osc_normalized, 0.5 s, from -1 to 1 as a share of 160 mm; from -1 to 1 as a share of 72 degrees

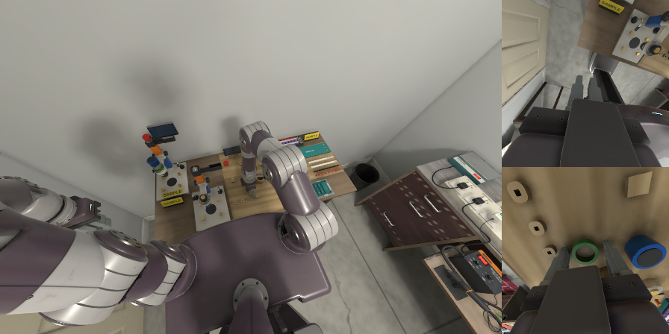R 398 -120 18, -1 0 -100, 100 0 -1, 66. L 232 372 416, 0 0 -100, 14 -99 0, 13. Base. Camera 8 -18 925, 50 -14 -86, -27 -96 0

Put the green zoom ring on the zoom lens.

[0.002, 0.000, -0.004, -0.001, -0.002, 0.001, 0.73, 0.000, 0.001, 0.000, 0.000, 0.000, 0.000, 0.73, 0.000, 0.000, 0.000]
